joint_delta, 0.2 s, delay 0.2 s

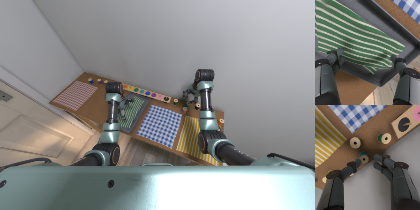R joints 27 0 89 5 -109 -33, 569 -219 101, 12 8 -99, 81 56 14, 28, tips 0 -23 146, 12 22 147, -12 22 147. L joints 17 -3 94 -3 -112 5, 500 223 52, 0 0 -100, -100 -9 0, 111, tips 0 64 146, 12 -63 147, -12 -63 147. Torso joints 725. Base. Head 0 56. Camera 125 0 694, 56 0 -83, 0 -100 0

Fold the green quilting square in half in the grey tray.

R500500500500500500499t500500500i500500500m500500500 L512494483493504421501t500500500i500500500m500500500 B500500500
